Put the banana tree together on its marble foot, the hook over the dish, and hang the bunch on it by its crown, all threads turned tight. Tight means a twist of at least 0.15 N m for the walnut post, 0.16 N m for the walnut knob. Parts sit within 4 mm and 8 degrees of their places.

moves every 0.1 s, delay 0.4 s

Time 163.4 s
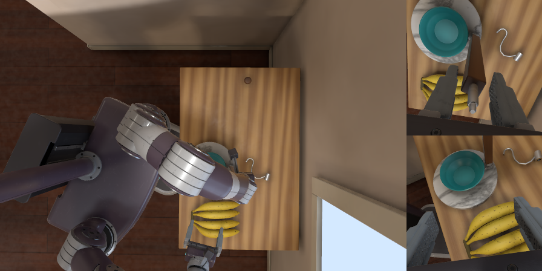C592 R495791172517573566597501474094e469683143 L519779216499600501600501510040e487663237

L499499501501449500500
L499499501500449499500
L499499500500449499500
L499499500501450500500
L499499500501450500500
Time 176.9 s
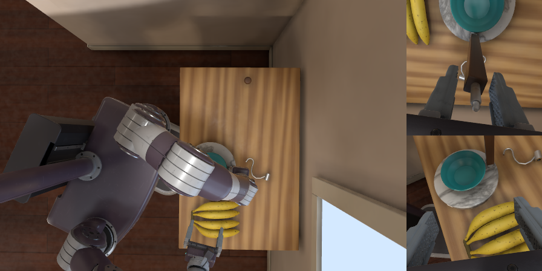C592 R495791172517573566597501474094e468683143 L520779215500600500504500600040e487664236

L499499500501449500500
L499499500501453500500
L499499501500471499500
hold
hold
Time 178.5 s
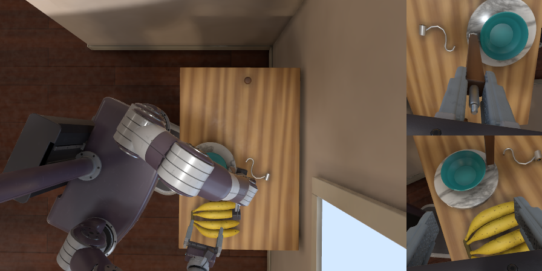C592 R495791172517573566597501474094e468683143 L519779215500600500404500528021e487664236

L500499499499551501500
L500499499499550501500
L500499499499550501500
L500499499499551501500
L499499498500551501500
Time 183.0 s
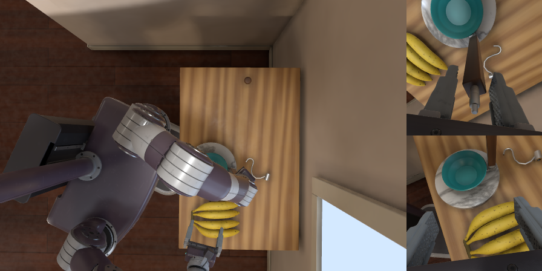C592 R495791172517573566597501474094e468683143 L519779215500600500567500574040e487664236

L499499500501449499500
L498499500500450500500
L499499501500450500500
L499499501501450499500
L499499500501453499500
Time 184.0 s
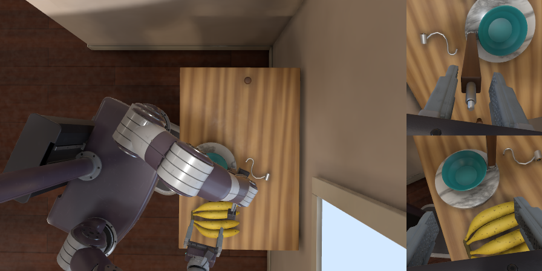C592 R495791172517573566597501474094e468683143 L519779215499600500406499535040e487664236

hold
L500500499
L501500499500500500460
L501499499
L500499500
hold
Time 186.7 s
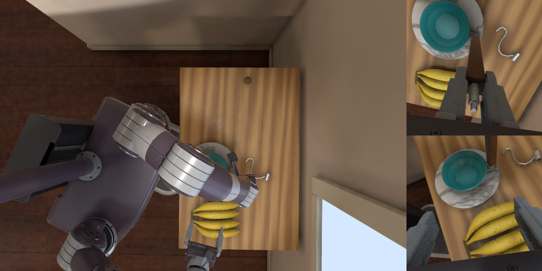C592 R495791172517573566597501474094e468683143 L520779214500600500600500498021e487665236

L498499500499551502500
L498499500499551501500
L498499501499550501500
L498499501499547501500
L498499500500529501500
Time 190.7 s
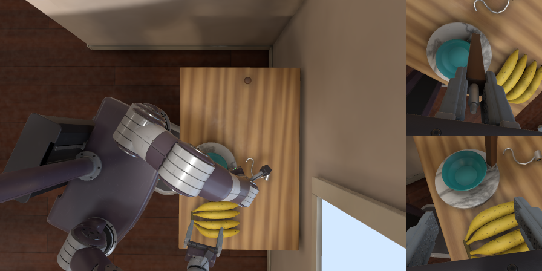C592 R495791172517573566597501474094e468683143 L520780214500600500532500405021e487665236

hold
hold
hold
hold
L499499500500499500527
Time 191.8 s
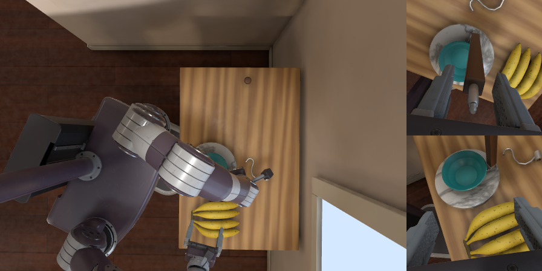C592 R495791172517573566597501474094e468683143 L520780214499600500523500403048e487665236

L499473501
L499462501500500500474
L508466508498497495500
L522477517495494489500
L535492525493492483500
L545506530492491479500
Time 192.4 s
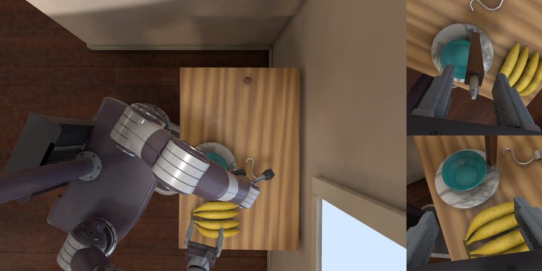C592 R495791172517573566597501474094e468683143 L520773214500600500523500403048e483661238

L547519527494493480500
L542531519497497484500
L534542507499502490500
Re501500500 L524549497502506496500e539538490
Re501500500 L515553490503508502500e533545488
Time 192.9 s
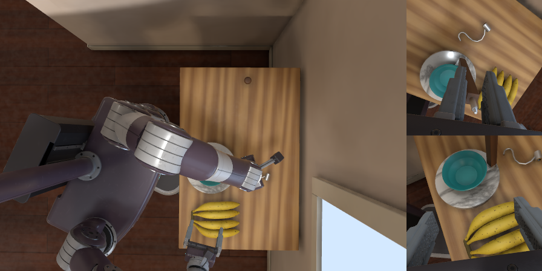C592 R495791172517573566597501474094e468683143 L535764224524597490532483407022e478657248

Re501500500 L507554484504509506500e530546484
Re502500500 L501553478505510509500e530546479
L497553475505511511500
L495553473506512512500
L493552472506511513500
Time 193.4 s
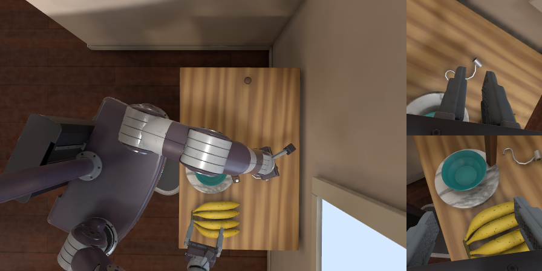C592 R495792172517574566597501474094e469683143 L552788225534593488525479406022e498675244

L493548477505509511500
L495543485503506507500
L497534493501503503500
L498525498
L498514500
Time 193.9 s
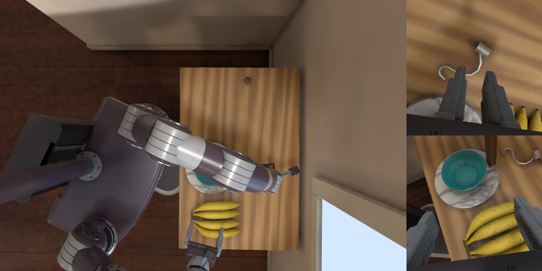C592 R495791172517574566597501474094e469683143 L551818211511599495508494401022e513701230

hold
L499500500
hold
hold
L497505499
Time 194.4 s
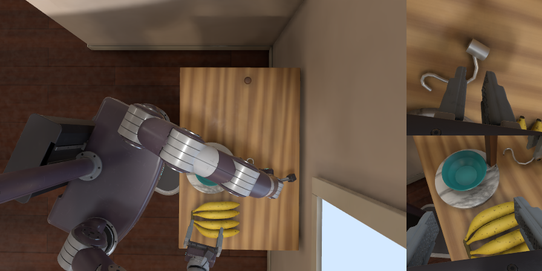C592 R495791172517573566597501474094e469682143 L550835207503600498503498400022e516718226

L495512498500501500500
L494517498500502500500
L494520498
L494519499
L495514500
L496508500
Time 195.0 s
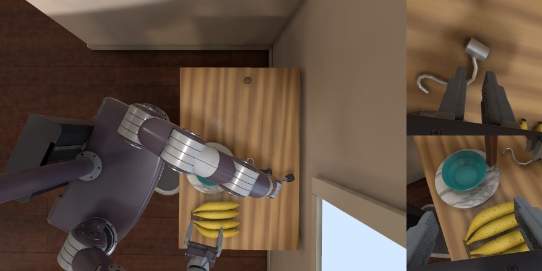C592 R495791172517573566597501474094e469683143 L549838207504600498502498400022e516720225

hold
hold
L500499501499500500478
hold
hold
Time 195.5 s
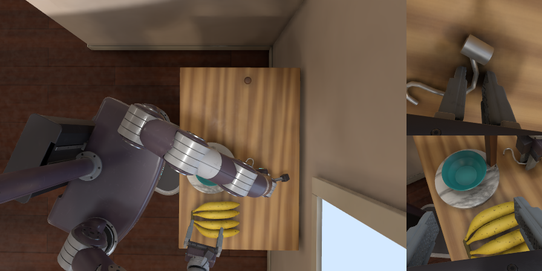C592 R495791172517573566597501474094e469682143 L547847206504600498501498400022e516728224

L499499500
hold
hold
L499491500
L499481501
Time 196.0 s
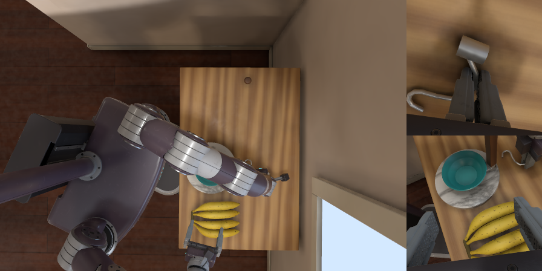C592 R495791172517573566597501474094e469683143 L547847206504600497501497400009e516728224

L501469507499498497500
L503461514498494494500
L507456524495488490500
L510455534493483486500
Re501501500 L510457536493483485500e474468533
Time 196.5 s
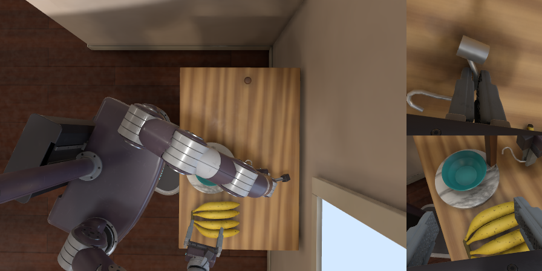C592 R495791172517573566597501474094e469683143 L547842206505600497502496400009e516724224

Re502501500 L510460534494484485500e456482535
Re501500499 L508469529495487488500e458493529
Re501500500 L504480520497491493500e472498518
L503487513498494495500e483499511
Re500501500 L504489511499495496500e485500509
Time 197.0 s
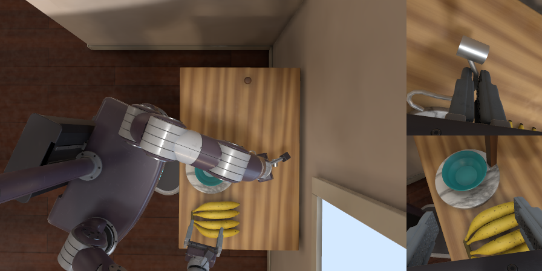C592 R495791172516573566597501474094e469683143 L552818221530595489524481405009e509702237

Re501500500 L503488511499495496500e484501508
L503487511498495495500e487498508
L502487511498495495500e489497507
L502488510498496496500
Re500500500 L502487511498496496500e500489504
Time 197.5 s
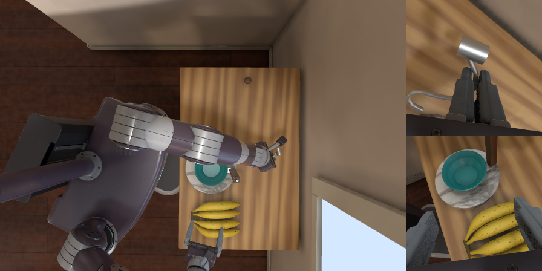C592 R495791172516573566597501474094e469683143 L555808230543590488535472411009e493699247

L499485508495498497500
L495483503492501498500
L493484500491501499500
L492483500491501499500
L486477495486507500500
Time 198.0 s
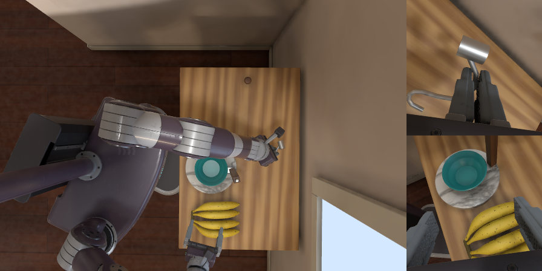C592 R495791172517573566597501474094e469683143 L556801235551585488539464415009e489696251

L478471487479513502500
L473469483475515505500
L471468483474516505500
L471467484474516505500
L471466485474516505500
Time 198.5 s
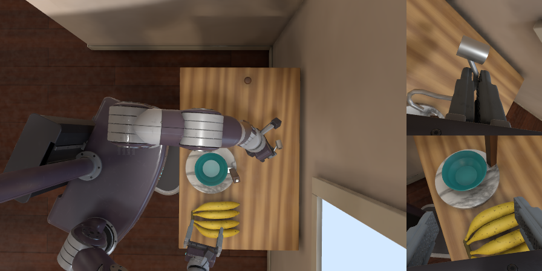C592 R495791172517573566597501474094e469683143 L551790234550580465533446423009e494682255

L471465485474516504500
L471464486473516503500
L472464487473516504500
L472464488474516504500
L472464488475516503500
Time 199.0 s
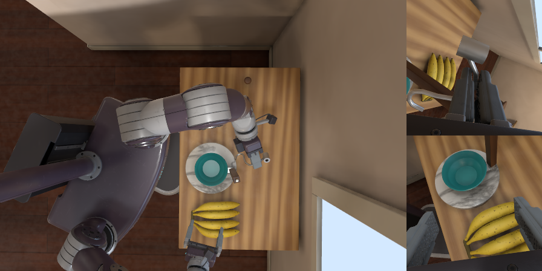C592 R495791172517573566597501474094e469683143 L535772226526556421521417448009e497675267

L473468488476515503500
L481483487482510502500
L489499485489506501500
L495509484495503500500
L498512487
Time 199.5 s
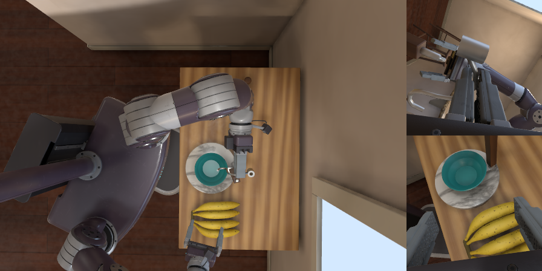C592 R495791172517573566597501474094e469683143 L519753219496514401519403486009e501679273

L498508493
L498503498
hold
L499499500
hold
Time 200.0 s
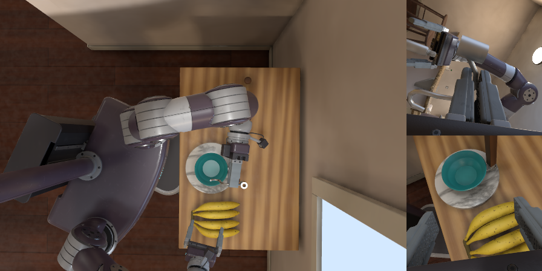C592 R495792172517573566597501474094e469683143 L515754212487499401520402498009e508688269

L498500500499500500500
L496501502
L494502502
L494502502500501499500
L494502502
L495502502
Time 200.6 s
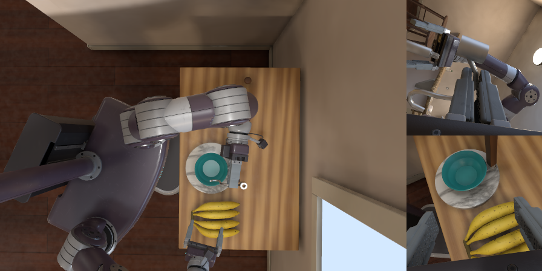C592 R495791172517573566597501474094e469683143 L515755212487499401520402498009e509688268

L495502502
L495502502499501499500
L495502502
L496503501
L497504500
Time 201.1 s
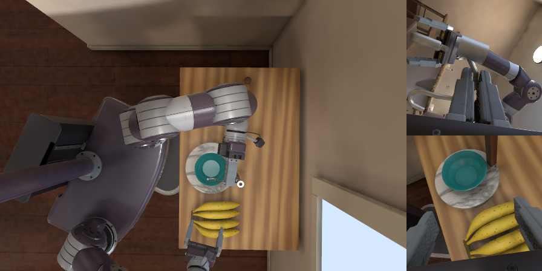C592 R495791172517573566597501474094e469683143 L513757213486499401520402499009e509690270

L498504500
L499504500
L499504500
L498505500
L498505500
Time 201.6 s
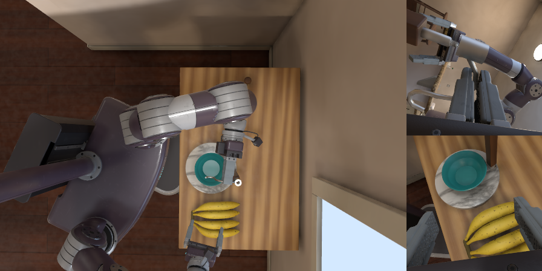C592 R495791172517573566597501474094e469683143 L511759214485498401519402499009e510692271

L499504500
L499504500
L499505500
L499505500
L499504500
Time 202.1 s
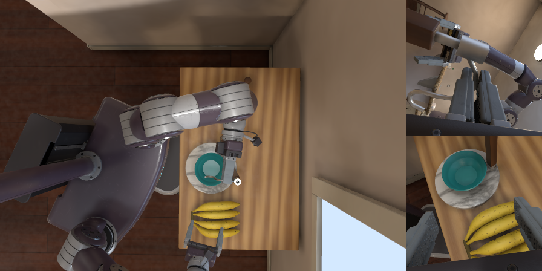C592 R495791172517573566597501474094e469683143 L511762214485498401519402499009e511695271

L499504500
L499504499
L499504499
L499503500
L499502500
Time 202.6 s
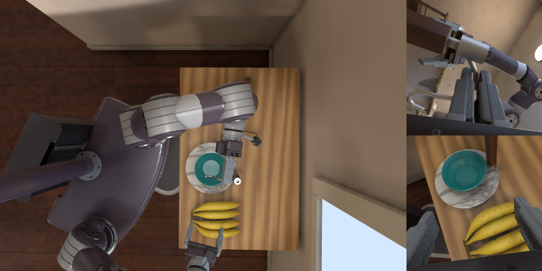C592 R495791172517573566597501474094e469683143 L511765214485498401519402499009e512698271

L499501500
L499501500
hold
hold
L499500500500500500515
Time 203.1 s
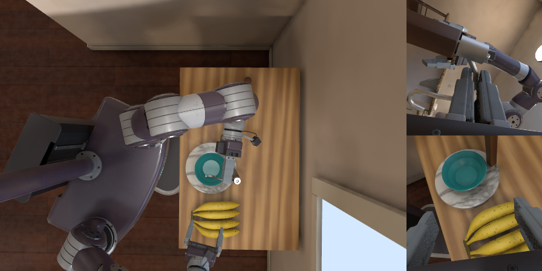C592 R495791172517573566597501474094e469683143 L511767214485498401519402499009e513700271

hold
hold
hold
hold
L499499507
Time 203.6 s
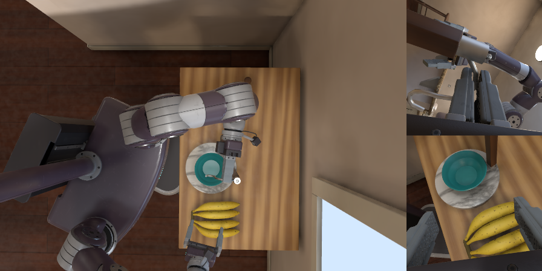C592 R495791172517573566597501474094e469683143 L511768214485498401519402499020e513701272

L501500516501500500526
L504501524501498500500
L507502529502494500500
L512506526506486501500
L517509521509479503500
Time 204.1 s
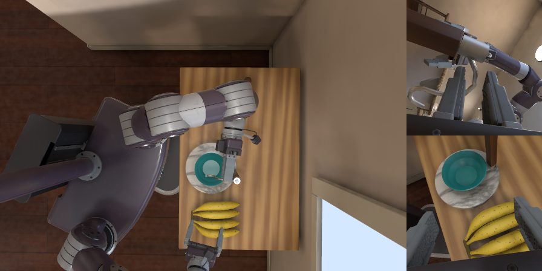C592 R495791172517573566597501474094e469683143 L511768216485498401519402499026e513701273

L519511518511475504500
L519511518512473504500
L520512520512473504500
L520513521511473504500
L520514523511473506500
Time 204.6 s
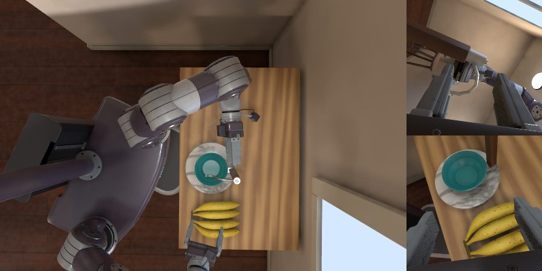C592 R495791172517573566597501474094e469683143 L519771230511508401523403494050e508699285

L519515526511473508500
L518516528510473510500
L518516530510472511500
L517517532508472513500
L515518533506472514500
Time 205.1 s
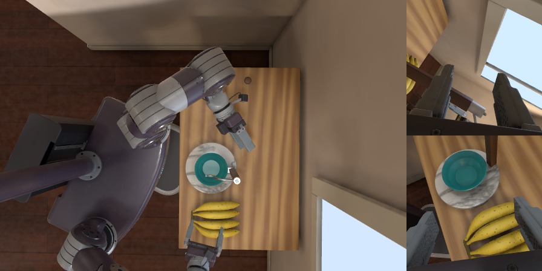C592 R495791172517573566597501474094e469683143 L531779242556531423537408489050e500693289

L514519534504470515500
L512519534502469516500
L509519534499469516500
L506519533497468516500
L504518532495467516500
